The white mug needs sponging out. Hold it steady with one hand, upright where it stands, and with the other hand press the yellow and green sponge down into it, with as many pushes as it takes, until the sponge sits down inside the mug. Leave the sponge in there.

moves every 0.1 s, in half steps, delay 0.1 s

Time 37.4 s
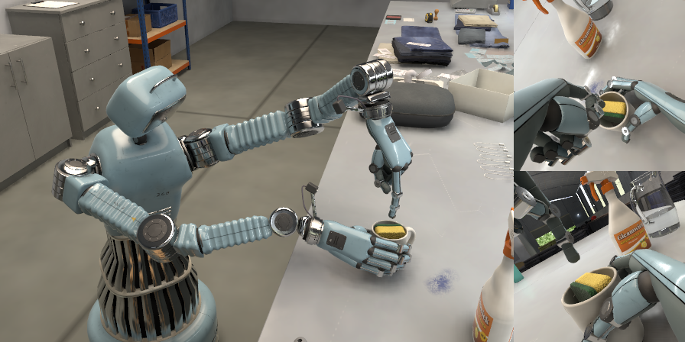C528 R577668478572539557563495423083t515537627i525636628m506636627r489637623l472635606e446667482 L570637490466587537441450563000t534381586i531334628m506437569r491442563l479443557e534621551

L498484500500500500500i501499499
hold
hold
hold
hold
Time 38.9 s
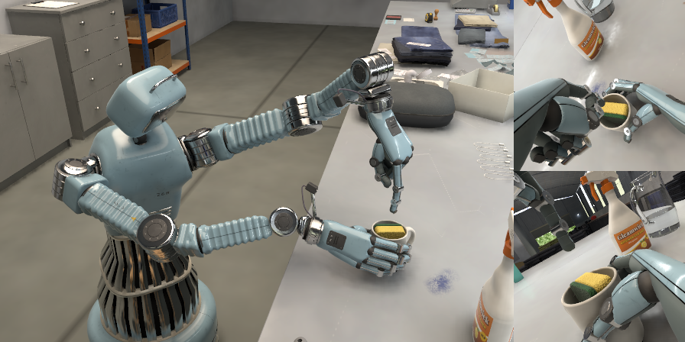C528 R577668478572539557563495423084t515536627i525636628m506637627r489637622l472635606e446667482 L569634490466587537441450563000t534381586i532333627m506437569r491442563l479443557e532618549

Rt500495500i500505500m500505500r500506500l500506500
Rt500488498i500513500m500513500r500511500l500516500
Rt501492498r500510500l500515499
Rr500507500
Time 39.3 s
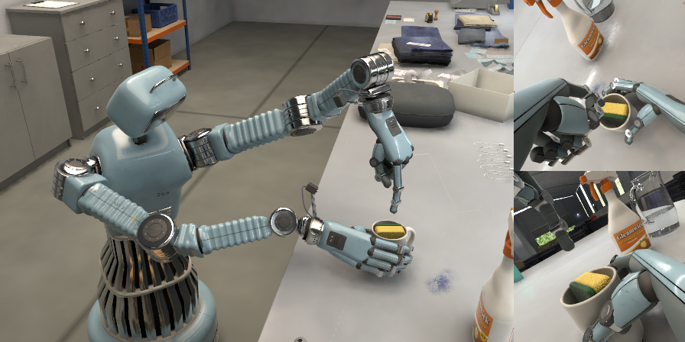C528 R577669478572539557563495423097t515531628i525644628m507644628r489644623l472646606e446667482 L570634490466587537441450563000t534381586i532333627m506437569r491442563l479443557e532618549

Rl501500500
hold
R496498499t500497499i500504500m500504500r500505500l500502498 L498496502
R485494492t500495499i500505500m500505500l499503497 L494486511
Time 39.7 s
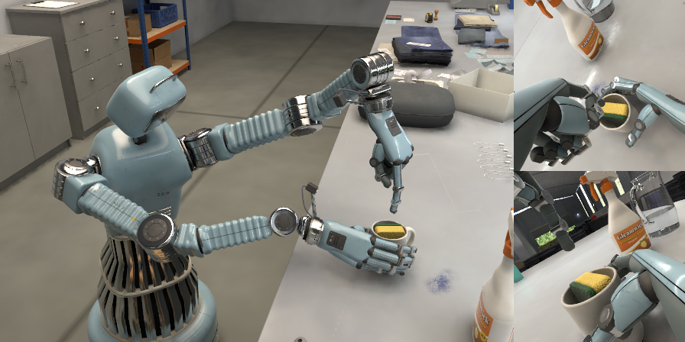C528 R577669478572539557563495423107t516527627i525651628m507651628r489651623l473653606e446667482 L569634490466587537441450563000t534381586i532333627m506437569r491442563l479443557e532618549

R472492482 L490476523
R459486474 L486466536e500484528
R450478470 L485460548e500482538
R444472469 L479460558497500495500e508490556
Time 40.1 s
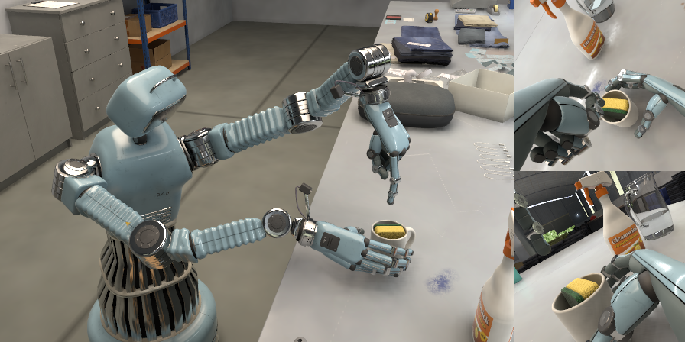C528 R572667474573539557563495423108t516523626i525655628m507655628r489655623l473652606e441669477 L568630495466587537441450563000t534381586i532333627m506437569r491442563l479443557e532616552

R444466471 L476464563491500493500e511496576
R443464475 L476468567487500490500e509506590
R444458480 L476470567484500485500e509516588
R448456482 L476474563484500485500
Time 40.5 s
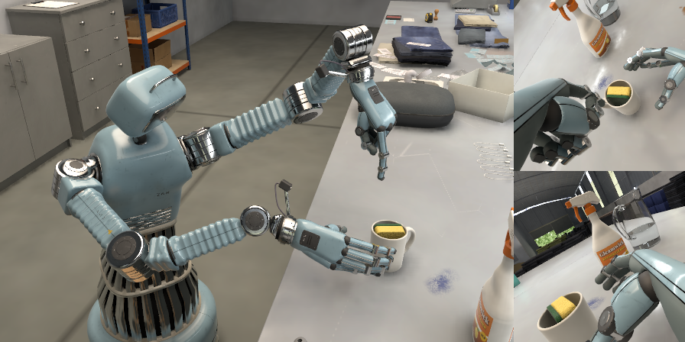C528 R559659467573539556563495423108t516523626i525655628m507655628r489655623l473652606e429669465 L563621509473592530437460567000t534381586i532333627m506437569r491442563l479443557e534617573

R455460487 L480480556487500490500
R465466491 L485484546491500493500
R473470494 L488486537493500495500
R479478495 L490490527494500497500
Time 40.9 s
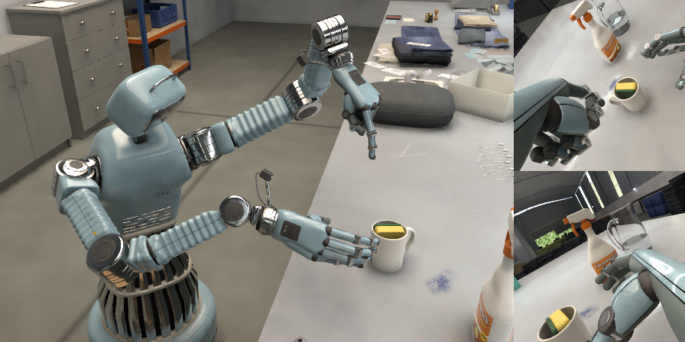C528 R550651464573539557563495423108t516523626i525655628m507655628r489655623l473652606e423666460 L560617520481596521434472570000t534381586i532333627m506437569r491442563l479443557e534620585

R484484498 L493494517
hold
R498496500 L498498502500500500500
hold
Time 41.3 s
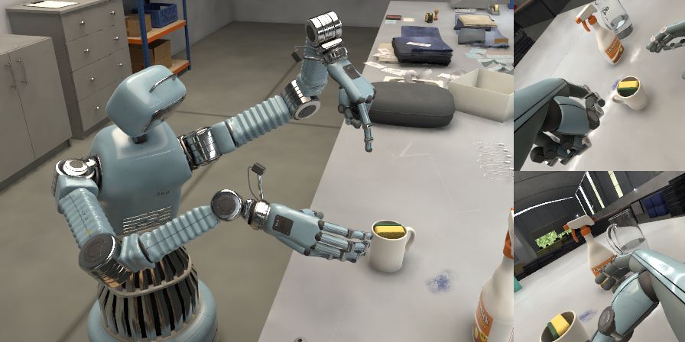C528 R547648464572539557563495423108t516523626i525655628m507655628r489655623l473652606e421665459 L558617523482597519434474570000t534381586i532333627m506437569r491442563l479443557e534621587

hold
hold
hold
hold
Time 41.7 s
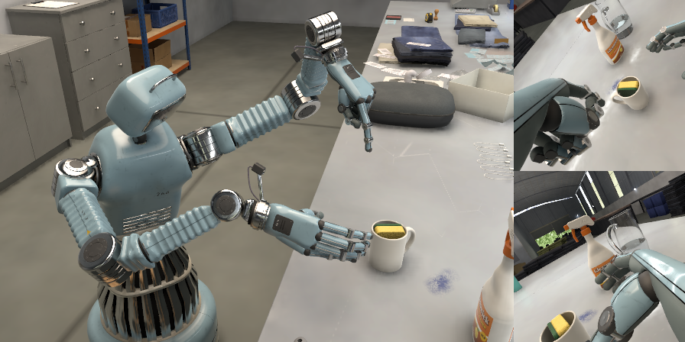C528 R547648464572539557563495423108t516523626i525655628m507655628r489655623l473652606e421665459 L558617523482597519434474570000t534381586i532333627m506437569r491442563l479443557e534621587

hold
hold
hold
hold
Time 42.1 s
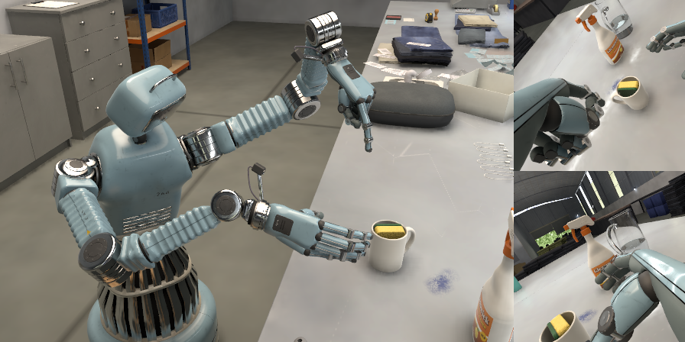C528 R547648464572539557563495423108t516523626i525655628m507655628r489655623l473652606e421665459 L558617523482597519434474570000t534381586i532333627m506437569r491442563l479443557e534621587

done
